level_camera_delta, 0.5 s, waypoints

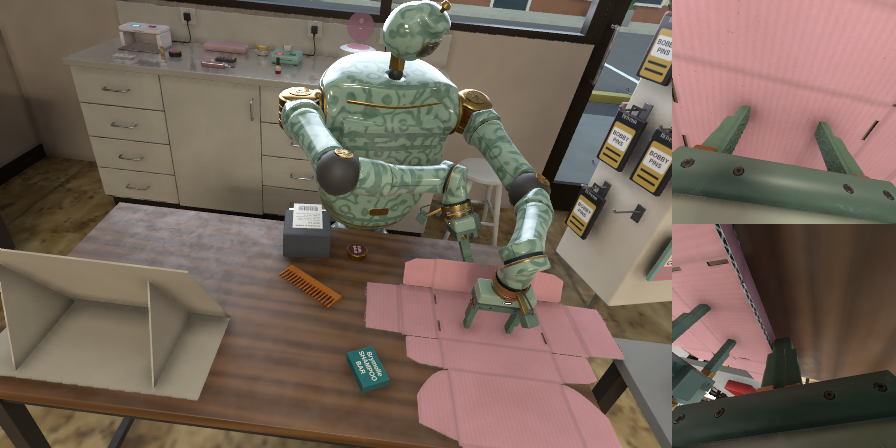R 374 625 773, 34 86 -38, 8 37 92, 0. L 388 670 615, 1 99 12, -100 0 9, 80. Base. Camera 686, 5 57 82, 100 -8 0

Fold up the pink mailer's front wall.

R495505442503500500500 L501511503502500501501 B500500500
